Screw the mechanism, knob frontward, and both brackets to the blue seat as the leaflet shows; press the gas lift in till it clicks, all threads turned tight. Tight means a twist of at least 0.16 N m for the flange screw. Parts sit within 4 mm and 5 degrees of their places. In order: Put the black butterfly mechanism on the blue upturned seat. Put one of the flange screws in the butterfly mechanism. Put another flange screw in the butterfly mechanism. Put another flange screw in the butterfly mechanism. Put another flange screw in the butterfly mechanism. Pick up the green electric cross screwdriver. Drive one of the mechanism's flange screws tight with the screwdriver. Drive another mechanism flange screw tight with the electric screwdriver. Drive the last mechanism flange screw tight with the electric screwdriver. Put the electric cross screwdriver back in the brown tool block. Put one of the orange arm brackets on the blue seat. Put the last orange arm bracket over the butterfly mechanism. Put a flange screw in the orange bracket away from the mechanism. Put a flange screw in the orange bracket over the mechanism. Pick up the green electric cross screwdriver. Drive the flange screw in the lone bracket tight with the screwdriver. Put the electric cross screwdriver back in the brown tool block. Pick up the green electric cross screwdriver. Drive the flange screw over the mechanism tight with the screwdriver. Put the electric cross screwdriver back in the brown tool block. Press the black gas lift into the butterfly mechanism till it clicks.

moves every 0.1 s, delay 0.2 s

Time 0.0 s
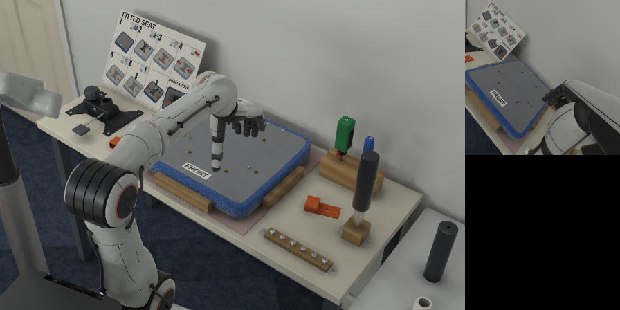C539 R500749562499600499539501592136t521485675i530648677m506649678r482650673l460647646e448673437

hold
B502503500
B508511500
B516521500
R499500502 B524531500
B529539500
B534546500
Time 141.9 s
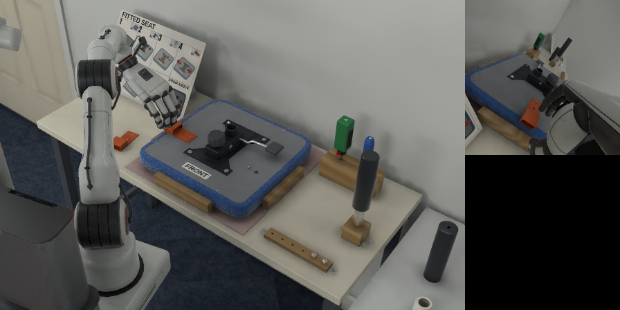C539 R435791655511599503582493443066t521523676i530610678m505610678r482611673l461614655e413701569

R451513496506495500500
R454522496507494500500
R461529496506495501500
R469530496505496501500
R483526498503498501500
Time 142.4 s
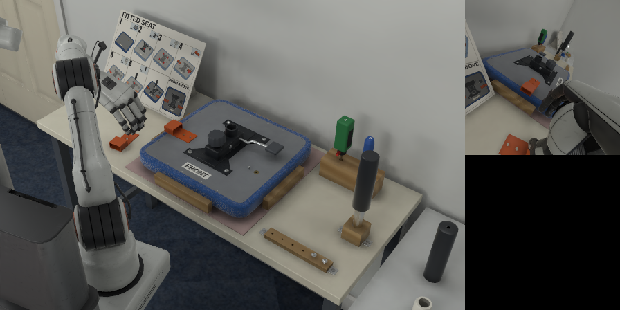C539 R409800653511598515587498450066t521523676i530610678m505610678r482611673l461614655e402699565

R494520499
R501510499
R501502499
hold
R501499499
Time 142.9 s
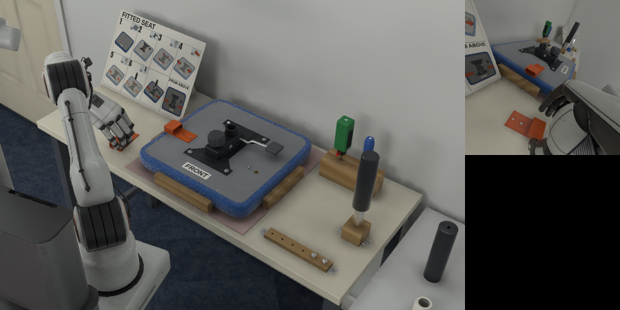C539 R404809653511598518588500452066t521523676i530610678m505610678r482611673l461614655e400701566

R501500498
R502504497500499500500
R503509496
R503513497
R501513499
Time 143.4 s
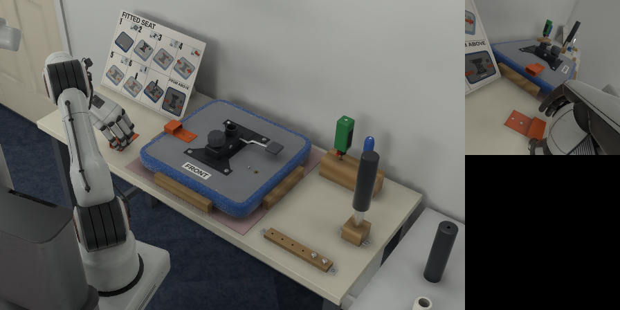C539 R404810652510598518588500453066t521523676i530610678m505610678r482611673l461614655e400701566

R501512499
R500509499
R500505498
hold
hold
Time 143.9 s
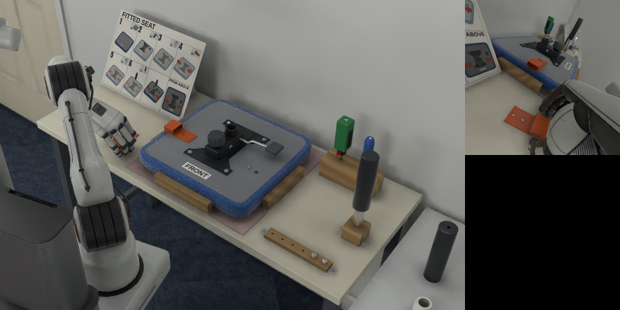C539 R405817652510598518588499453066t521523676i530610678m505610678r482611673l461614655e399703568

Rt500503501i500497500m500498501r500497500l500498500
R501500499501500501500t500505501i500495500m500496501r500495500l500496500
Rt500505500i500494500m500495500r500495500l500496500
R500501499t500505500i500494500m500494500r500495500l500496500
Rt500504500i500494500m500494500r500495500l500495500
Rt500504500i500494500m500495500r500495500l500495500
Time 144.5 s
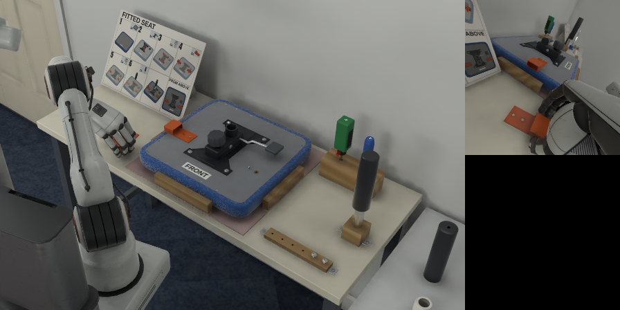C539 R405817652510598518588500453056t522528677i530604678m506607678r483606673l461609655e399703567

Rt500499500i500494500m500495500r500495500l500495500
Ri500494500m500495500r500495500l500495500
Ri500499500m500495500r500495500l500495500
Rm500495500r500495500l500495500
Rm500496500r500495500l500495500
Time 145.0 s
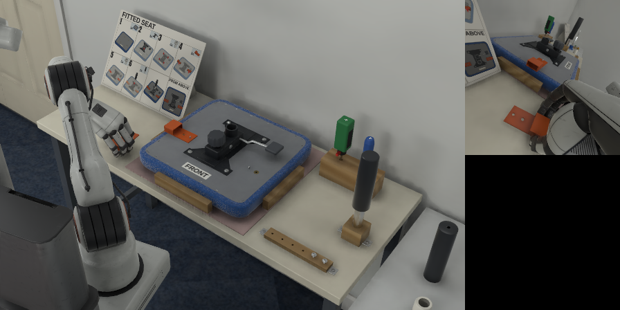C539 R405817652510598518588500453048t522529677i530596679m506599678r483598673l461601655e399703567

Rm500496501r499495500l500495500
Rt500509499i500495499m500499500
Rt501522495i500488497m500496498
Rt502534491i499482495m500493497
Rt503535490i499481494m500490496
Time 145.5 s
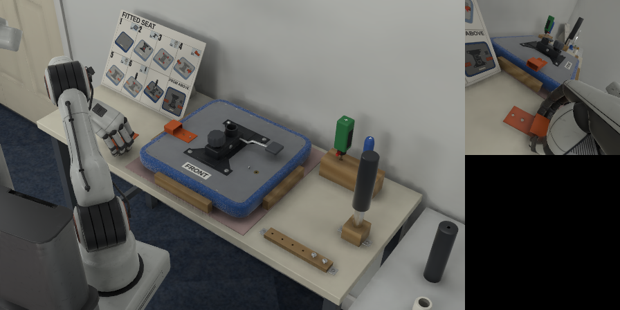C539 R405817652510598518588500453044t522530677i530596678m506596678r482591673l461594655e399703567

R500499499i499479494m500489497r500498500l500498500
R500492499
R500484499
R501480500
R501483499t503527493i500482495m500490497
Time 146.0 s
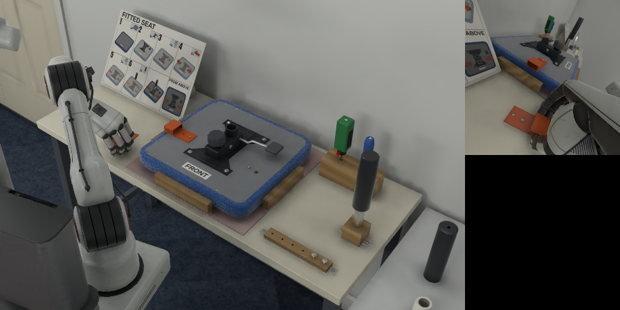C539 R405815652510598518588500453042t521533676i530596678m506597678r482589673l461592655e400702566

R501490499
R500495499t503530492i499480494
Rt503534491i499479494m501488496
hold
R502497499
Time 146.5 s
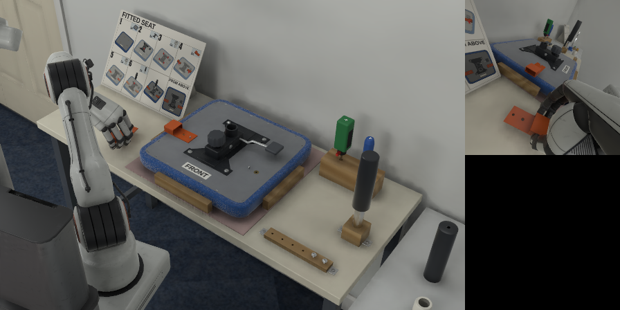C539 R405810652509598519588500453042t521533676i530596678m506597678r482589673l461592655e400700565

R505490498500499500500
R511481497500497500500
R523473496500493500500
R534469496500490500500
R540467495501489500500
R542466494501488499500
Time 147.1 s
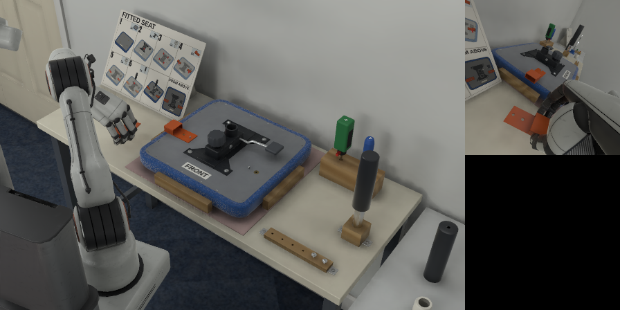C539 R414800651507598519592501462042t521533676i530596678m506597678r482589673l461592655e406692558

R543465494500487499500
R543464494500488499500
R544464494501488499500
R545467493501488499500
R547472489500488499500
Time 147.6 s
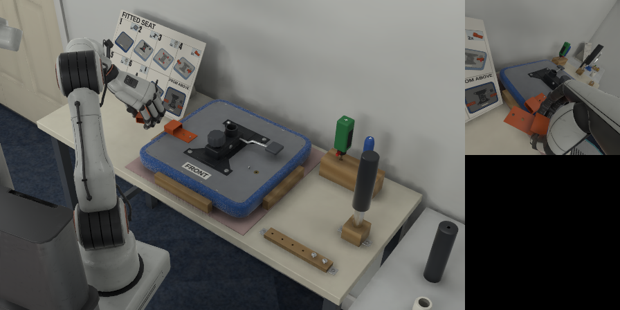C539 R437782650502598521599502485042t521533676i530596678m506597678r482589673l461592655e418680541

R548479485500487498500
R550487480501487498500
R550494477501488499500
R550497476501488499500
R550498475501488499500
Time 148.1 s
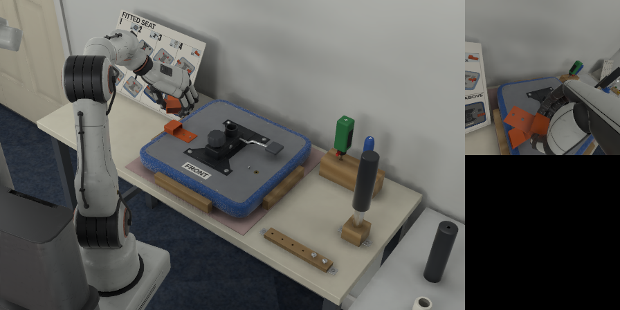C539 R463773642497598521599501510042t521533676i530596678m506597678r482589673l461592655e425674523

R550498475501488499500
R550498475501489499500
R550498476500489499500
R550498476500488499500
R547498477501489499500t504533491
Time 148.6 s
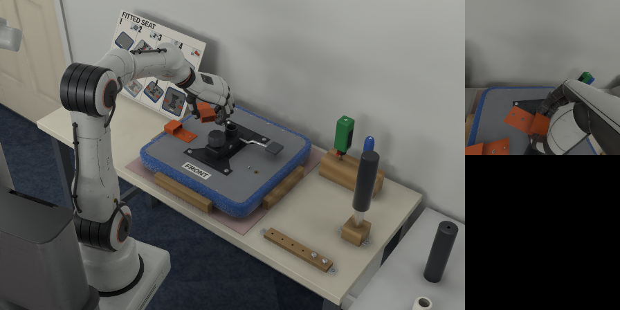C539 R490773630491598520594502534042t521533676i530596678m506597678r482589673l461592655e428672513

R542498479501491498500
R540498480501491498500
R538498482501491499500
R538499482500492499500
R535503480500491499500
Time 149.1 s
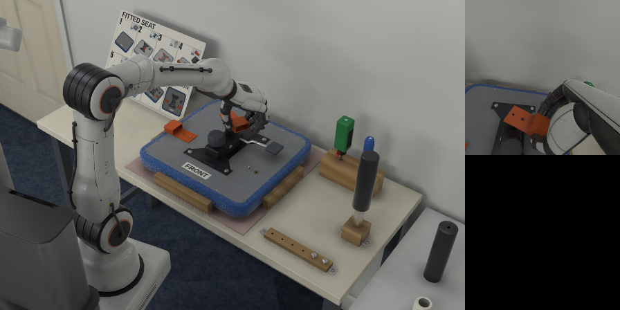C539 R511772620488597519586501551042t522533676i530596678m506596678r482589673l461592655e432672513

R532507478500490499500
R528511476500490499500
R519521473500489499500
R509531470501488499500
R502536469501488500500
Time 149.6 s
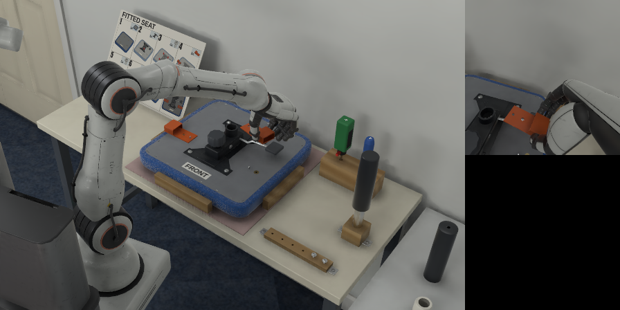C539 R529776610485598516575501566042t522533676i530596678m506596678r482589673l461592655e441674516

R500535472500490500500
R498529481500493500500
R498523490
R499512496
R499504498499500500500
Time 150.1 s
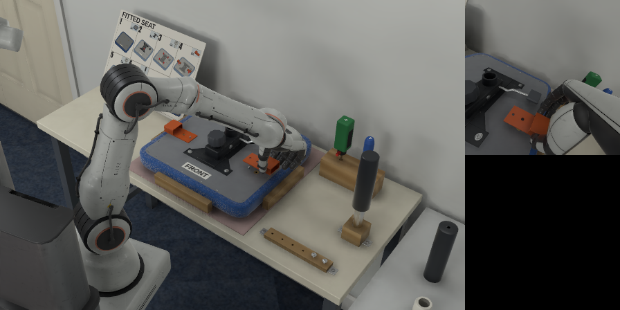C539 R530795596482597514562500579042t522533676i530596678m506596678r482589673l461592655e449676517

hold
hold
hold
hold
R499498500
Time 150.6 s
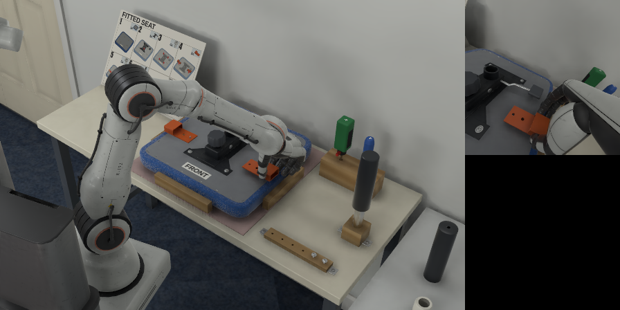C539 R530797596482597514562500579042t522533676i530596678m506596678r482589673l461592655e449676518

R498498501
hold
hold
hold
R500502499501498500500
R501505499502498500500
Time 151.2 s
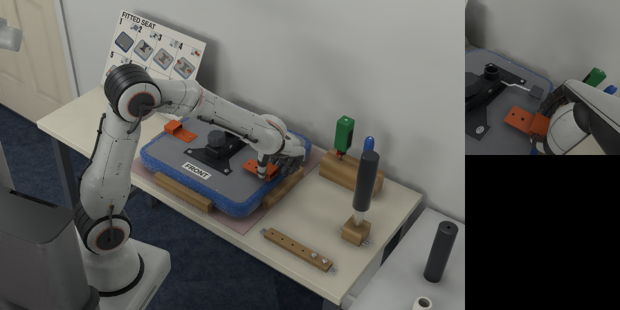C539 R529797596482597513562500579042t522533676i530596678m506596678r482589673l461592655e449676518

R501507499
R499506500
R499506500
R499505499
hold
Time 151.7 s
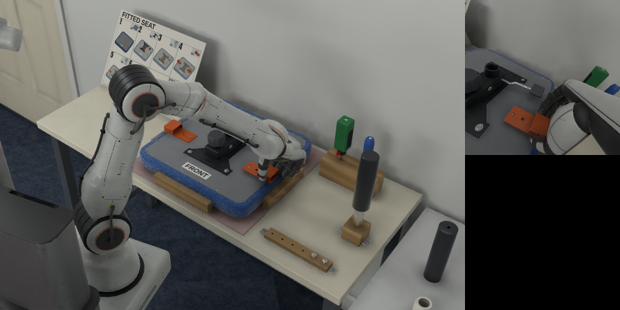C539 R530800596482597515560499580042t522533676i530596678m506596678r482589673l461592655e452677519

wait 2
R499501500t501517496i499489497m500494498
Rt500499500i500499500m500499500
Ri500501500m500501500r500501500l500501500
Rt500499500i500502500m500502500r500502500l500502500
Rt500499500i500502500m500503500r500503500l500503500
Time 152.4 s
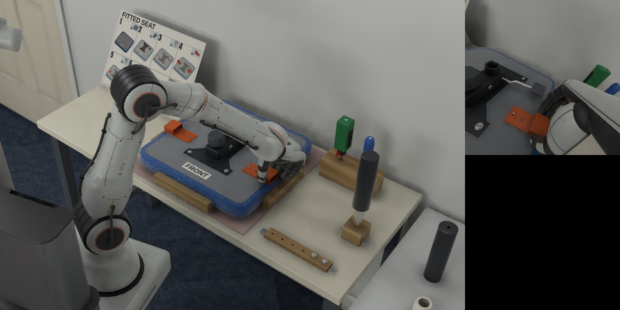C539 R530801596482597515560499580046t522530677i530598679m506597677r482590673l461593655e452677519

Rt500498500i500503500m500504501r500503500l500503500
Rt500493500i500509500m500510501r500513500l500512500
Rt500493500i500510500m500514501r501514500l500517500
Rt499496500m500515501r500514500
Rm499511500r500507500
hold
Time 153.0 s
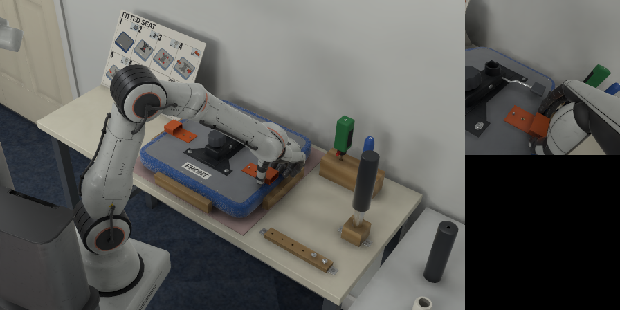C539 R530801596482597515560499580064t522524677i530609679m506609677r482607673l461611655e452677519

Rm499504501
R500496500i500499499m500501501
R500489500
R500481498m500497500
R500475495m500495500
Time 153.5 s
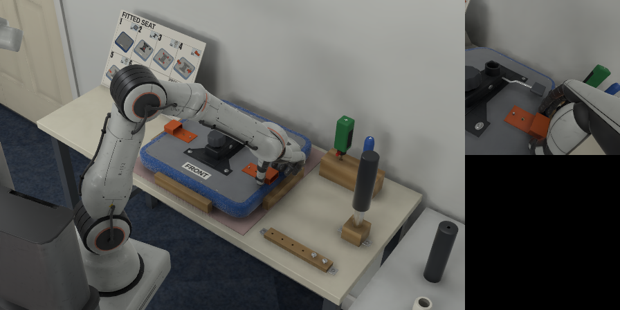C539 R530799596482597515560499580067t521523677i530608678m505615678r482609673l461612655e451677518

R501478492m500495500
R502485490
R502492491500499501500
hold
hold
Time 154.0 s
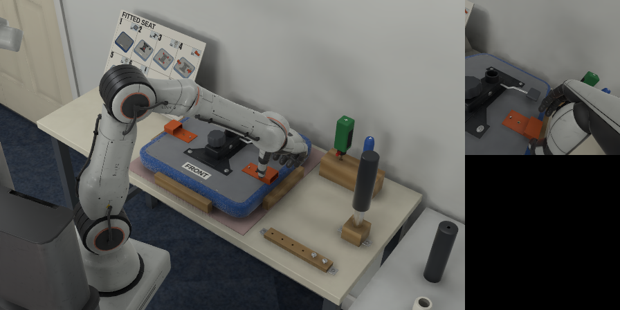C539 R530790593482597515560499580064t521524677i530608678m505609678r482610673l461612655e446675515

hold
hold
Rt500499500i499503501m500499500
Rt500491502i498512503m500487495r500492497l501499500
Rt500477502i495521502m501464471r501468482l504478496
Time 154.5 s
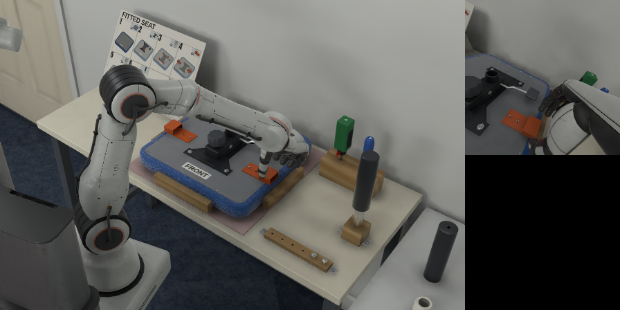C539 R531790592481597515560499580064t521523677i530609678m505609678r482610673l461612655e447675515

Rt500470500i493530499m503457443r503453454l509450474
Rt501474497i494526496m503474446r503462435l508448443
Rt501484496m502493464r502483451l503473439
Rm500499485r501497478l500497465
Rt500497499m500499493l501502487
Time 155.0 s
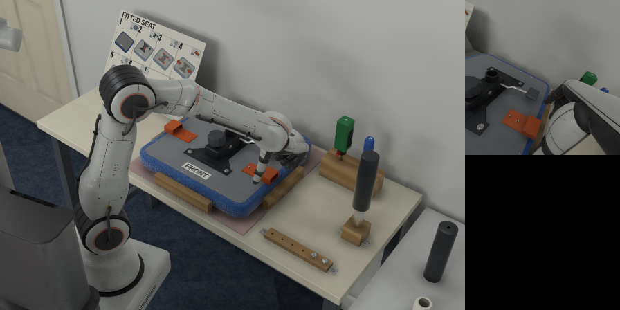C539 R531790592481597515560499580096t522487676i522647677m509563613r485557605l469553598e447675515

Rr500500497l501501496
Rr500501494l501500497
Rt500509502i500498501
R500496498t500514502i500493502
R501492497t500516501i500490501
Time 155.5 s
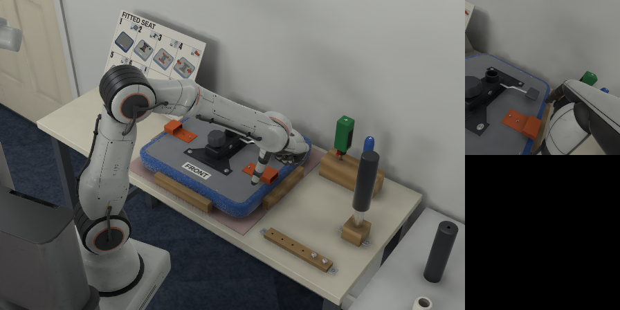C539 R531790592481597515560499580093t522490676i522646677m509562606r486557595l470556585e447675515

R501490497t500512500i500488501
R501491496t500511500i500489500
R503496491499499499500t500512500i500489500
R505502486499497498500t500513500i500489500
R506506482499497498500t500510500i500489500
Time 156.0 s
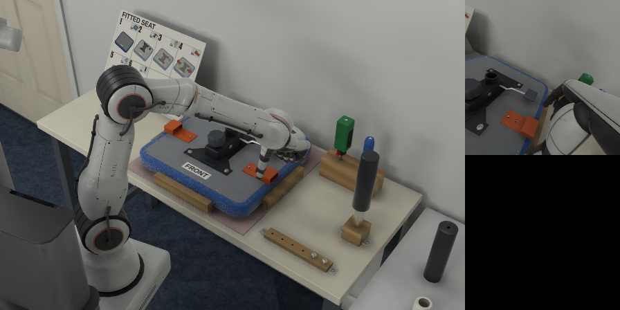C539 R532786589482597514559499581061t522512677i522626678m509562606r486557594l470555585e445675514

R507507481499497499500t500509496i500489500
R508508480499497498500t500508490i500489494
R508508480498497498500t501509483i500489486
R508509479498497498500t500505489i502488480
R509509478499497498500t501504490i502490485
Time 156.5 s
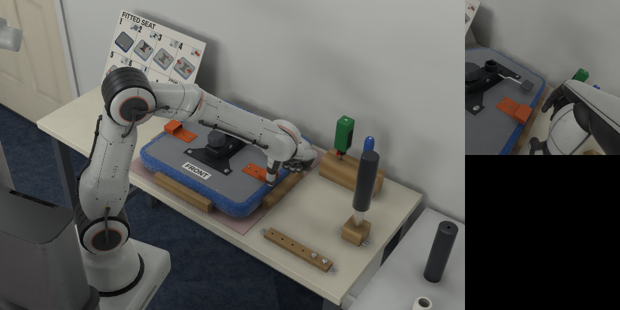C539 R537791579485598511554499584034t523528663i522606667m509562606r486557594l470555585e448675512

R508509478499497498500t501508493i501490493
R508508479498497498500t502512495i501491499
R508508479498497498500t501509498i501490500
R508509479498497498500i501495500
R508509479498497498500t500502500i500496500
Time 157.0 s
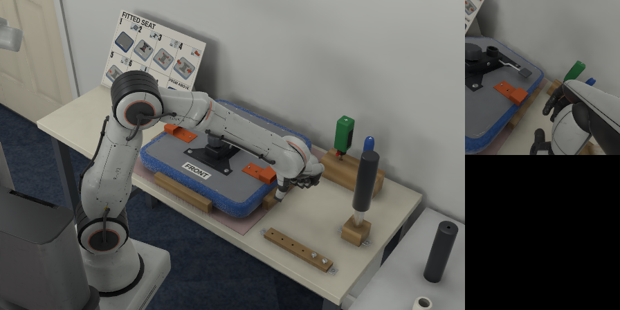C539 R542795568488599509549498587015t524540655i525591657m509562605r486557594l470555585e453677511

R508509479498497498500
R509508478499497498500t500502500i500498500
R508508479499497498500t500503500
R508509479498497498500t500504500
R508509479498497498500t500502499i500496499m500500499r500500498l500500499
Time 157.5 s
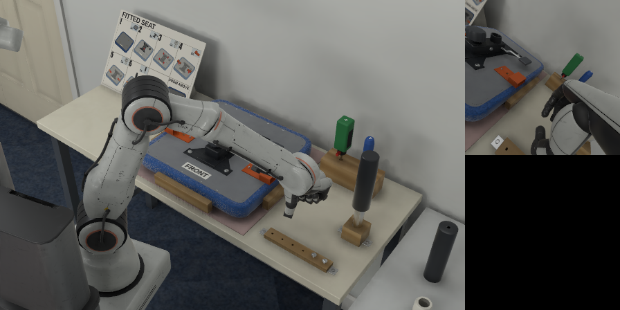C539 R548801555492599506543498590010t524544655i525588657m509562605r486557594l470555585e458679509

R508509479498497498500t500501500i500499500m500501500r500500499l501500500
R508508479498496498500t500502499i500497499m500501500
R508508479498496498500t500501500i500501500m500500501l500500501
R508509479499497498500
R508509479499497498500
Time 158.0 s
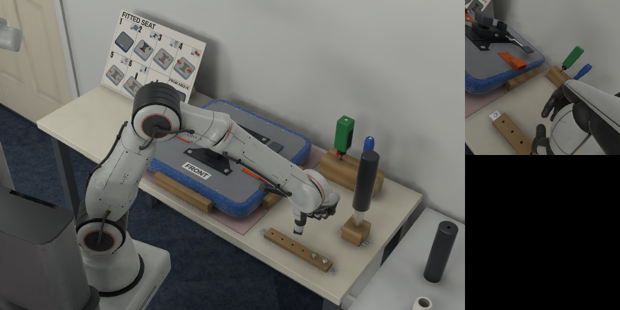C539 R552806545495600503538499593006t525547654i525586656m509562605r486557594l470555584e464681506

R507509480498497498500
R508508480498497498500
R507508482
R505509485499498499500
R504510489499498499500
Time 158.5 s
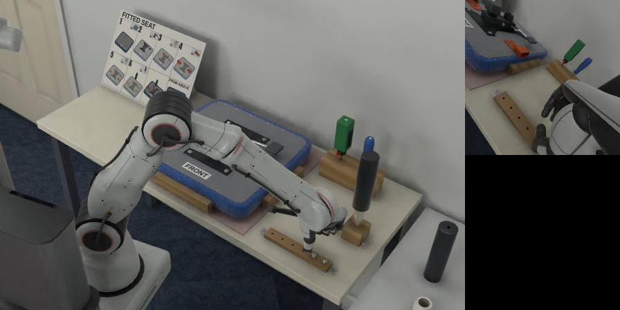C539 R558811533498600501533499595007t525547654i525587657m509562605r486557594l470555585e470684502

R503510491499499499500
R502510492499499499500
R501508496
R500507499
R499506500
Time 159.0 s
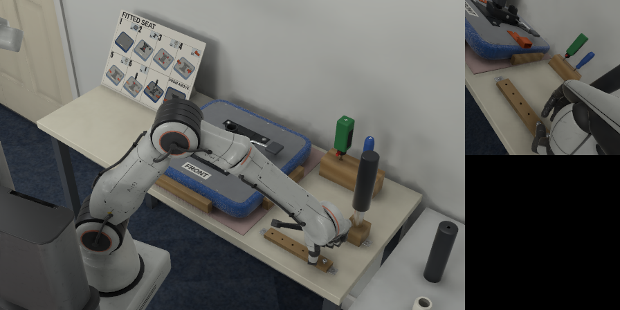C539 R559816529499600500530500595007t525547654i525587657m509562605r486557594l470555585e474687501

R499506500
hold
hold
R499499500
hold
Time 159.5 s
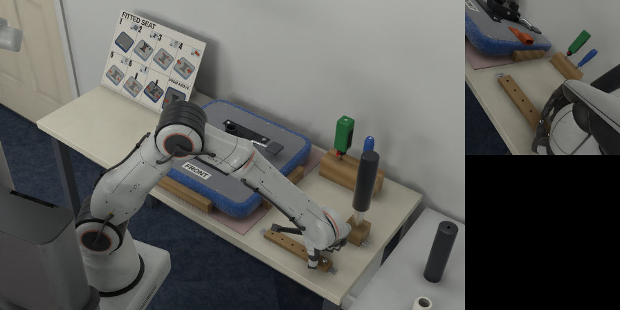C539 R559819529499600500530500595007t525547654i525587657m509562605r486557594l470555585e475688501

Rt500502500i500498500
Rt500504500i501495500
Rt500504500
Rt500503500i501495500
Rt500503500i500495500
Rt500498500i500499500
Rt500501499i500498498m500500498r500500499l501500499
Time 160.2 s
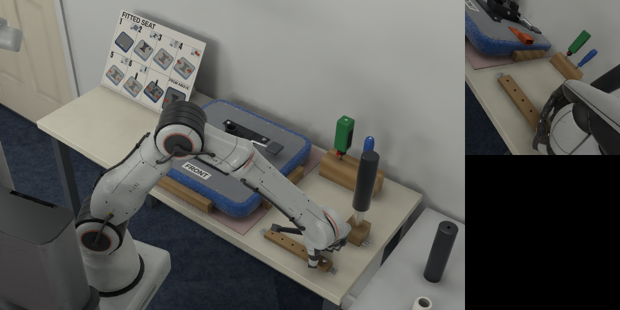C539 R559819529499600500530500595000t525551655i526581657m509562605r486557594l470555585e475688501

Rt500502498i500497497m500499495r500500496l501501496
Ri500498498
R499497500t500504499i500498500m500500495r500500496l501501496
R499494500t500502500m500500495r500500496l501501497
R499492500m500500496r500500496l500501497
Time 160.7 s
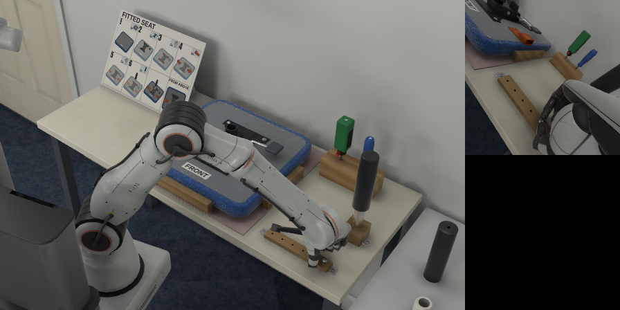C539 R559819529499600500530500595000t524552653i526579655m509561600r486557589l470557580e475688501

R500491500t500502500i500498500m500501496r500501496l500500497
R500489501l500501497
R499488501i500497499m500501498r499502498
R499492500t501503499m500501498r499502498
hold
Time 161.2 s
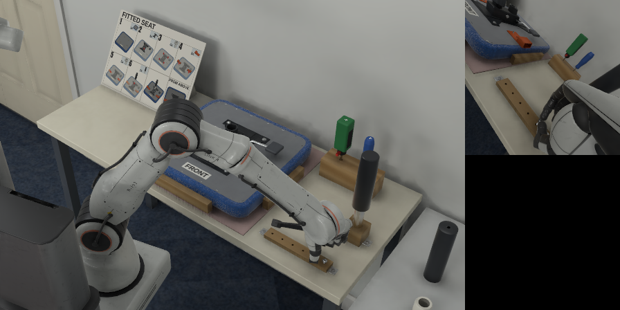C539 R559813529500600500530500595000t524553654i526578656m509562594r486559584l469558575e473686501

R499499500
Rr500501499l500500499
R499498501t500503499
R494493504
R488486507500501499500
